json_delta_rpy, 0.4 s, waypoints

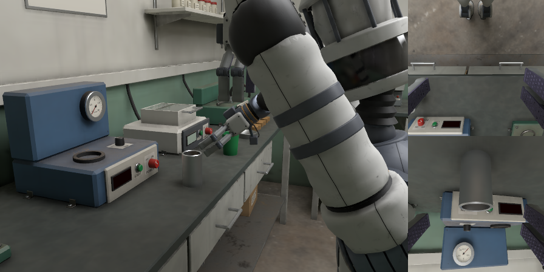R 478 -300 129, 78 18 -60, -22 97 0, 120. L 281 2 323, 0 0 -100, 0 100 0, 120. Camera 88 660 418, 37 -90 -25, -93 -38 -1

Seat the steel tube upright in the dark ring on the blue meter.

{"right": {"position": {"x": 51.8, "y": 11.6, "z": -51.6}, "rotation": {"roll": 3.9, "pitch": -16.8, "yaw": -0.8}}, "left": {"position": {"x": 0.2, "y": -0.1, "z": 0.0}}}
